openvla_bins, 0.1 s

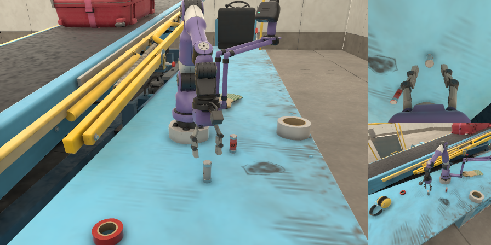R 59 75 760, 4 96 27, -97 10 -22, 50. Camera 1186, -1 -93 -36

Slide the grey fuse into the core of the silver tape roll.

128 132 130 128 128 128 154
